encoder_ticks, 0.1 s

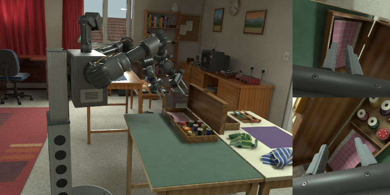R joints 120 -4 -125 84 -65 -6 50, 674 -67 252, 61 -17 -77, -66 -64 -38, 54. L joints 109 23 -120 104 -53 -18 68, 627 151 158, 52 -10 -85, 84 -16 52, 18. Torso joints 698. Base. Camera -201 -1452 642, 39 88 -27, 92 -39 5
3408,2000,621,3007,1313,1985,2614,54,3284,2305,684,3235,1448,1840,2827,18,698,0,0,2048

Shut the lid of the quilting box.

3404,2004,616,2962,1322,1978,2460,60,3283,2305,684,3234,1448,1839,2826,18,698,0,0,2048
